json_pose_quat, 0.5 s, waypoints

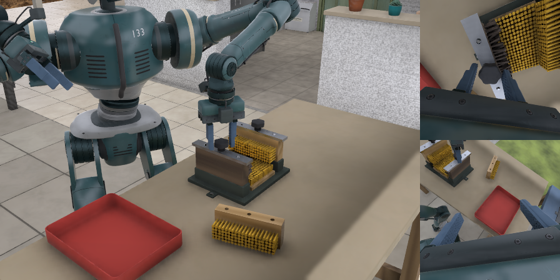R 351 -171 343, 44 59 -67, 90 -27 36, 110. L 392 204 142, 0 0 -100, 6 100 0, 47. Base. Camera 1381 -186 674, -84 31 -44, 35 94 -1
{"right": {"position": [0.351, -0.171, 0.343], "rotation": [0.085, -0.690, -0.600, -0.395], "gripper": 0.110}, "left": {"position": [0.392, 0.204, 0.142], "rotation": [0.002, -0.030, -1.000, -0.002], "gripper": 0.047}, "base": [0.000, 0.000, 0.000]}

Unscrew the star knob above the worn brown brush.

{"right": {"position": [0.350, -0.171, 0.343]}, "left": {"position": [0.392, 0.204, 0.143], "rotation": [0.002, -0.171, -0.985, -0.003], "gripper": 0.000}}
